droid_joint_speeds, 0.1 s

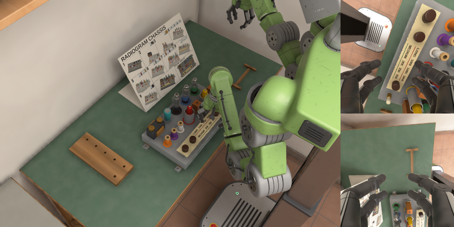R joints 30 8 86 21 114 155 -94, 494 -439 302, 0 0 -100, -100 4 0, 40, tips 18 -28 146, 18 28 147, -18 28 147, -18 -28 147. L joints -38 -34 64 89 104 165 -17, 325 10 170, 1 0 -100, 94 35 1, 62, tips 18 40 147, 18 -38 147, -18 -38 147, -18 37 147. Torso joints 828. Base. Camera -33 772 1341, 36 -47 -81, -79 -61 1

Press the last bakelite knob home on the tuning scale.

[0.00, 0.00, 0.00, 0.00, 0.00, 0.00, 0.00, 0.68, 0.000, 0.000, 0.000, 0.000, 0.000, 0.000, 0.000, 0.000, 0.000, 0.000, 0.000, 0.000, -0.50, -0.29, 0.89, -0.62, -0.03, 0.01, 0.08, 0.36, 0.000, 0.000, 0.000, 0.000, 0.000, 0.000, 0.000, 0.000, 0.000, 0.000, 0.000, 0.000, 0.000, 0.000, 0.000, 0.00]
